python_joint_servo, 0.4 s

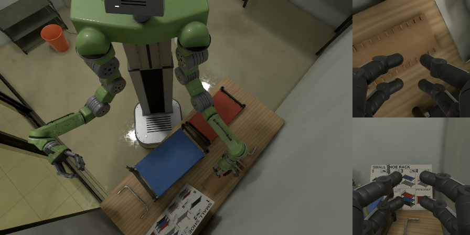R joints 53 -1 40 77 135 -121 67, 511 -357 397, 70 71 0, 71 -70 0, 20, tips 18 -18 147, 18 18 147, -18 18 147, -18 -18 147. L joints 26 -5 59 45 51 -103 110, 575 343 123, 35 -20 -92, 16 -95 26, 20, tips 19 18 146, 18 -18 147, -18 -18 147, -18 17 146. Torso joints 710. Base. Camera 639 39 1303, -34 7 -94, 12 99 3
right.servo_j([0.928, -0.017, 0.694, 1.339, 2.353, -2.107, 1.166])
right.gripper.move(0.020)
right.move_thumb(0.018, -0.018, 0.147)
right.move_index(0.018, 0.018, 0.147)
right.move_middle(-0.018, 0.018, 0.147)
right.move_ring(-0.018, -0.018, 0.147)
left.servo_j([0.447, -0.088, 1.034, 0.789, 0.898, -1.800, 1.912])
left.gripper.move(0.020)
left.move_thumb(0.019, 0.018, 0.146)
left.move_index(0.018, -0.018, 0.147)
left.move_middle(-0.018, -0.018, 0.147)
left.move_ring(-0.018, 0.017, 0.146)
torso.move(0.710)
base.move(0.000, 0.000, 0.000)

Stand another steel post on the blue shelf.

right.move_thumb(0.018, -0.018, 0.146)
right.move_index(0.018, 0.019, 0.146)
right.move_middle(-0.018, 0.019, 0.146)
left.servo_j([0.493, 0.052, 0.958, 0.629, 0.723, -1.827, 2.103])
left.gripper.move(0.019)
left.move_ring(-0.018, 0.018, 0.147)
